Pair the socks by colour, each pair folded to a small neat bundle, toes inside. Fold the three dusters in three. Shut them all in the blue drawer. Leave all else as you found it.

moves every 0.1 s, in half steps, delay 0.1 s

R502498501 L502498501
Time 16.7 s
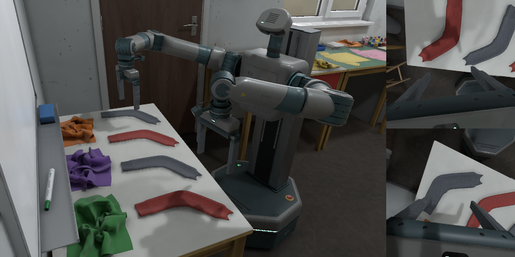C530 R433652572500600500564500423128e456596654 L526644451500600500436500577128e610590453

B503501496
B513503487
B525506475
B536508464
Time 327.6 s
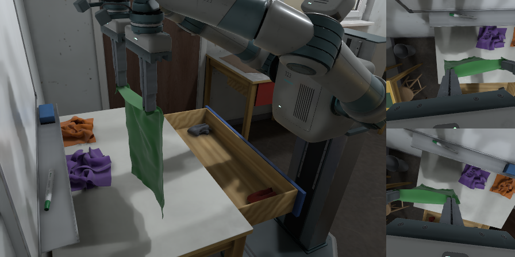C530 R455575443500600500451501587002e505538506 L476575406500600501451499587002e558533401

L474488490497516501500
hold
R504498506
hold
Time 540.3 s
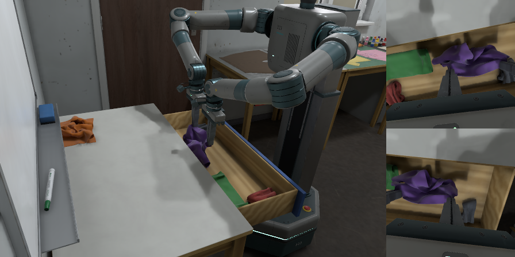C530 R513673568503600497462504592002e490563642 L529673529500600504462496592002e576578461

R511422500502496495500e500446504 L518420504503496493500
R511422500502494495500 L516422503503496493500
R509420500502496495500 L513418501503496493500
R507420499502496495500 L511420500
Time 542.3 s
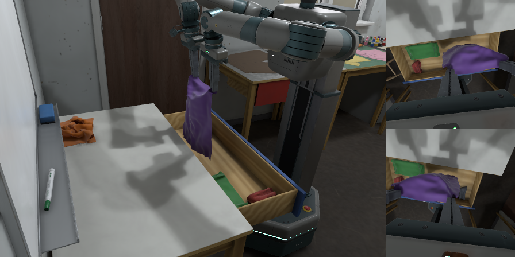C530 R509611564514599503458503591002e495530646 L528611526511599509457496590002e580544459

hold
R502498501
hold
hold
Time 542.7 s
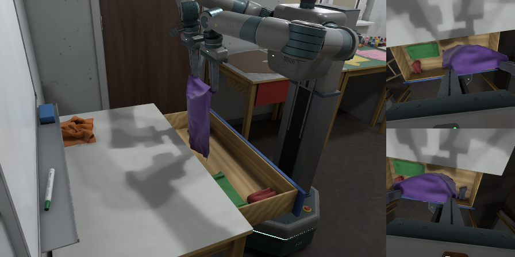C530 R509611564514599503458503591002e495530646 L528610526511599509457496590002e580544459

hold
hold
hold
hold
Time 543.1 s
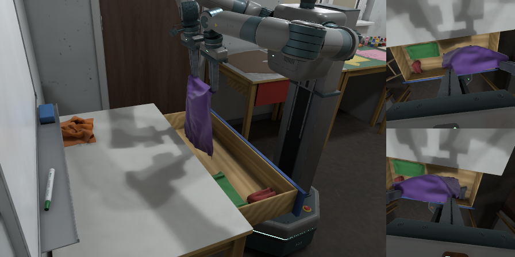C530 R509611564514599503458503591002e495530646 L528610526511599509457496590002e580544459

hold
hold
hold
hold
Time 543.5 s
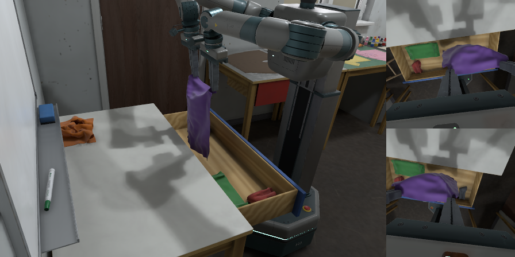C530 R509611564514599503458503591002e495530646 L528610526511599509457496590002e580544459

hold
hold
hold
hold
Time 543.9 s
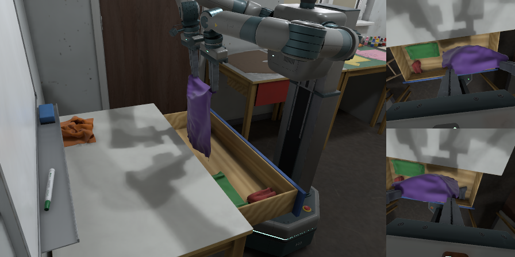C530 R509611564514599503458503591002e495530646 L528610526511599509457496590002e580544459

hold
hold
hold
hold
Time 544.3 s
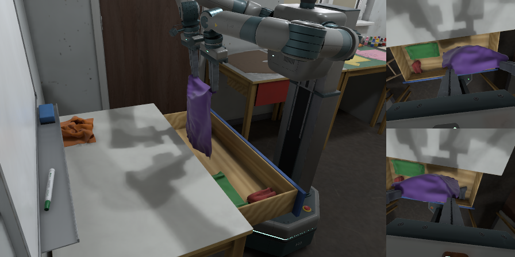C530 R509611564514599503458503591002e495530646 L528610526511599509457496590002e580544459

hold
hold
hold
hold
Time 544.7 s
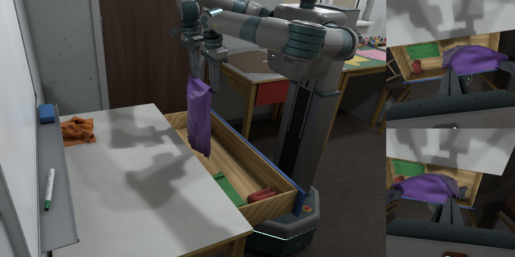C530 R509611564514599503458503591002e495530646 L528610526511599509457496590002e580544459

hold
hold
hold
hold
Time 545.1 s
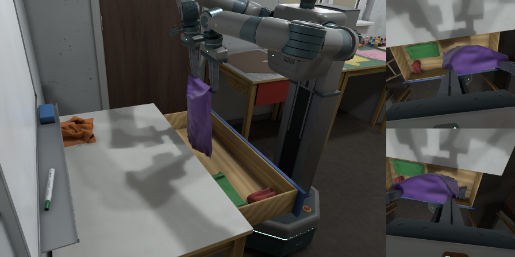C530 R509611564514599503458503591002e495530646 L528610526511599509457496590002e580544459

hold
R490512498502500501500 L492512492498500499500
R481526494504498502500 L485526485496500498500
R474542490505498502500 L478542479495500498500
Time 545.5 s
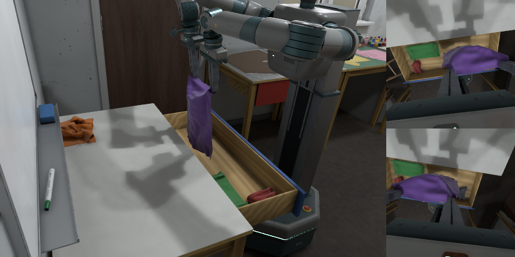C530 R508612564514599504458503591002e495531645 L527612525511599509457497590002e579545459

R474550490 L478550479495500498500
R490550498504500502500 L493548490
R510542507502500501500 L514544502498500499500
R538536519503500499500e496514498 L538536517499500497500e502516495
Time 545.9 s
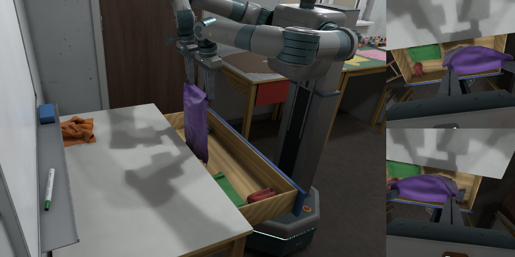C530 R505620563513599506457500590002e493535642 L524620523513599506457500590002e577549460

R558532528e498510505 L558532526e506514492
R569532531502500496500e499510508 L569532533502500496500e508514488
R573532532502500495500e496514509 L572532534502500495500
R570532533e496516509 L569532533
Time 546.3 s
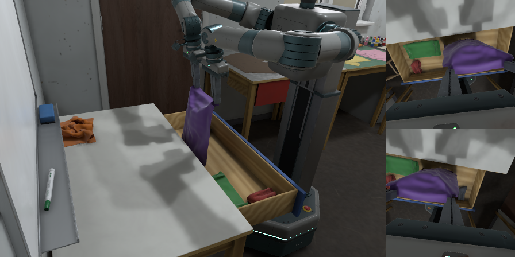C530 R515626567514599507457500590002e493536644 L534625527514599506457500590002e579551458

R567532532502500495500e495518506 L566532529502500495500
R563532530502500495500e496518505 L564532528502500495500
R563532530502500495500 L563532530504500495500
R563534530502500495500 L563534530504500495500
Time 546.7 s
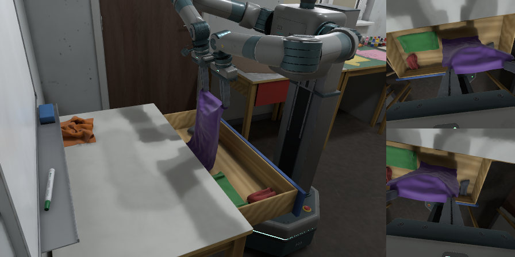C530 R525631572517598508457500590002e493538645 L544631532517598508457500590002e580554457

R564534528502500495500 L563534530502500495500
R563534530502500495500 L563532530502500495500
R561532529502500495500 L561532529502500495500
R561530529502500495500 L562530528502500495500
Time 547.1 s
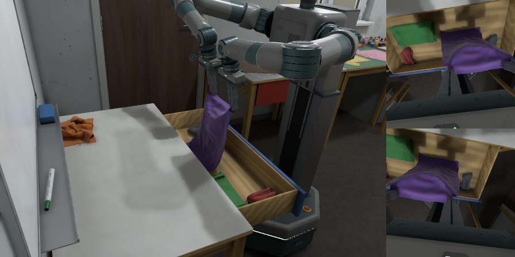C530 R535637577520598509458500591002e492541644 L553636536519598509457500590002e580558456

R560530529502498495500 L562530528502498495500
R560528527502498495500 L560528529502500495500
R562528528502500495500e496520489 L561530529502500495500
R563530530502500495500e497522488 L563530530503500493500
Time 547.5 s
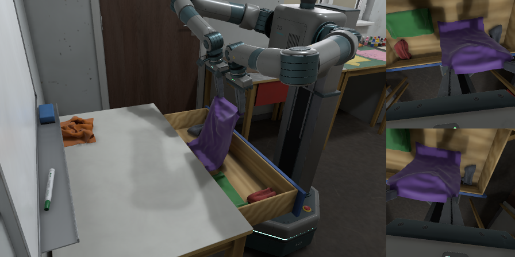C530 R544642581522597511457500590002e491545643 L563641541522597510457500590002e579562457

R565530531502500495500e497524488 L565530531
R565530531502500495500e496528485 L565530531504500495500e494526504
R564528528502500495500 L564528528504500495500e498530505
R558526526502500495500 L558524526504500495500e498526504
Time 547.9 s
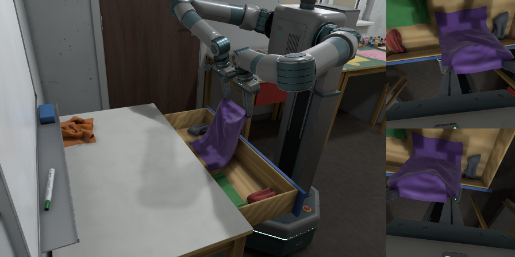C530 R554647586525596512457500590002e491549640 L573646545525596512457500590002e578567457

R552524525502500495500 L553522524502500495500
R544518519 L544518519502500495500
R534514517502500496500 L534514517
R522508510
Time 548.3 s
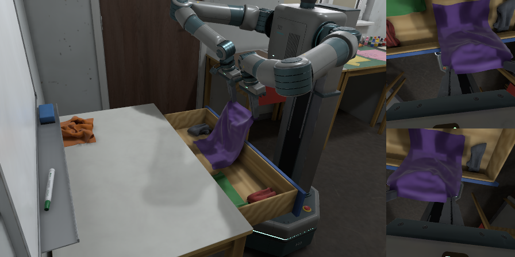C530 R561650589527595513457500590002e490553638 L580650549528595513457500590002e578571458

hold
R507500503 L505500502
hold
hold
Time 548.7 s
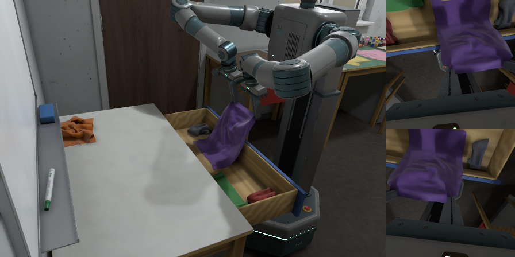C530 R562651590528595513457500590002e490554638 L581650549528595513457500590002e577572459

hold
hold
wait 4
R515500506501500498500 L515500506501500498500
R527502512502500496500 L527502514502500496500
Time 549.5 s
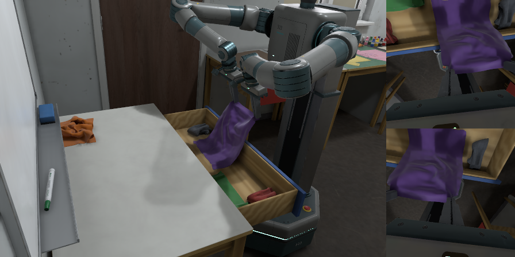C530 R562651590528595513457500591002e490554638 L581650549528595513457500590002e578572459

R538504519 L538504519502500495500
R536504518502500496500 L536504518
R516502509 L516502507
R491502496500500500500 L494502495499500502500
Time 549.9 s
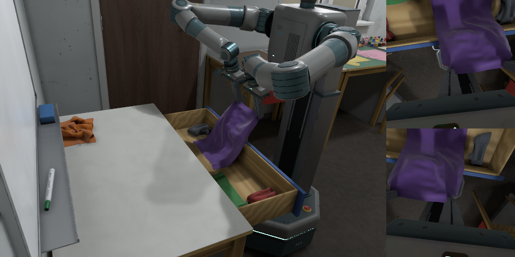C530 R567651592530594514458500591002e490556636 L586651552530594514457500590002e577574460

R462504481498500505500e500490509 L462504481498500505500
R442506472496500509500e499482513 L442506472496498509500
R431506467495498511500 L430508467495498511500
R426508465494500513500 L428508466495500511500
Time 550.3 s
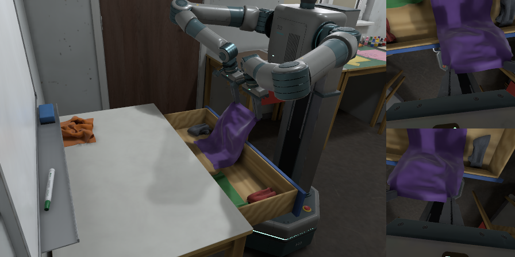C530 R561652589528595513458500591002e490554638 L581652549528595513457500590002e578572458

R433514468495500511500 L433514468495500511500
R440520473495500511500 L438518472495500511500
R445526476496500509500 L445526476495500511500
R449534477494500508500 L450534475496500509500
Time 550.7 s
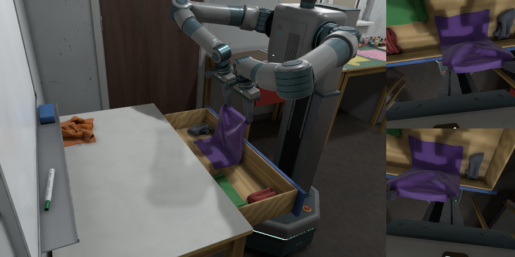C530 R551655584522597511457500591002e490554639 L570654544523597511457500590002e579572458

R451540476494500508500 L453540477496500509500
R453544477496500509500e500520491 L453546477496500509500
R453546477497500507500 L452546479e498520505
R452546479497500507500 L453546477497500507500e498518505
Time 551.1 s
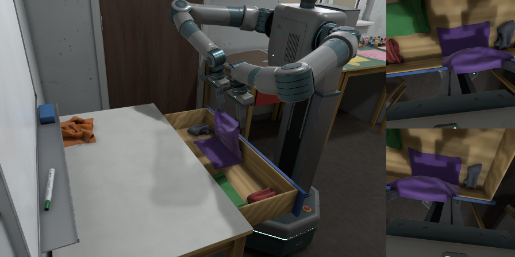C530 R543661581518598509458500591002e490558639 L562661540518598509457500590002e579575458

R449544477497498507500 L448544475497500507500e498516505
R445544476496500509500 L445544476496500509500e498518504
R440544471496500509500 L442542474496500509500e494516508
R439544471496500509500 L439544471496500509500
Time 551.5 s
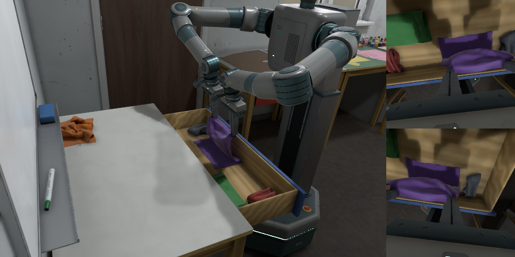C530 R534669577515599507457500590002e490561637 L553668536515599507457500591002e579578459

R439542471 L439542471497500507500
R442538474497500507500 L442540472497498507500
R451532478 L451532476
R462524483498500505500 L463524484498500505500
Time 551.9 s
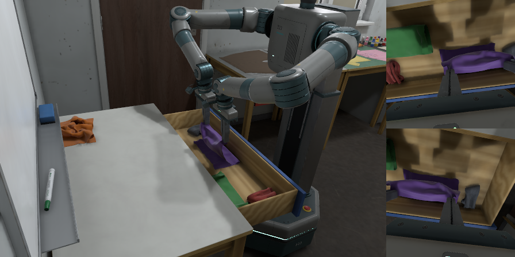C530 R525675572511599506457500590002e490565636 L544675531512599506457500590002e578580460

R476514489 L476514489
L489506495498500504500
hold
hold
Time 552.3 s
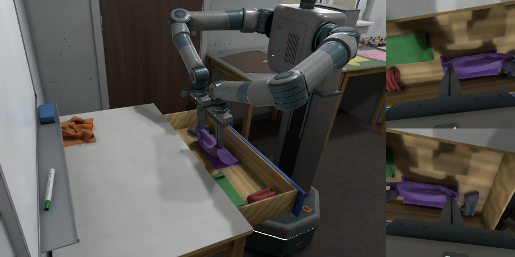C530 R520678570510599505457500590002e490567635 L540678530510599505457500590002e578581460

hold
hold
R502508501 L502508501
R504518502 L502518501
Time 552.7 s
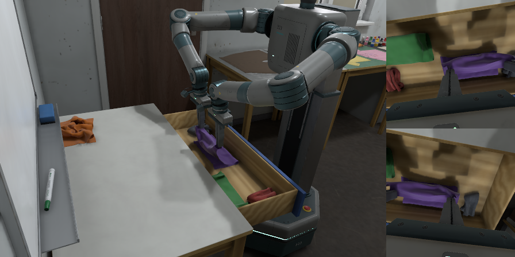C530 R520678570510599505457500590002e490567635 L540678529509599504457500590002e578582460

R507530503 L507530503
R513536506 L512534508
R522538510 L521538512
R529538513497500501500e503526493 L529538513
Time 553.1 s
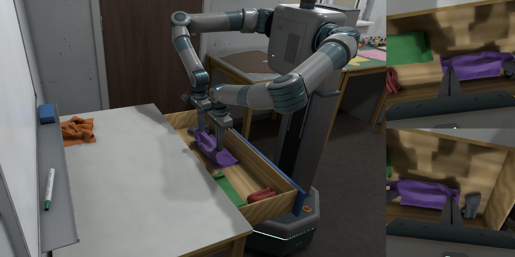C530 R522684571510599505458500591002e491571635 L541683530510599504457500590002e578585461

R533536515e502522495 L533536515
R533532515e503522493 L533532515
R532530516e504528495 L534530517
R534528517 L534528517
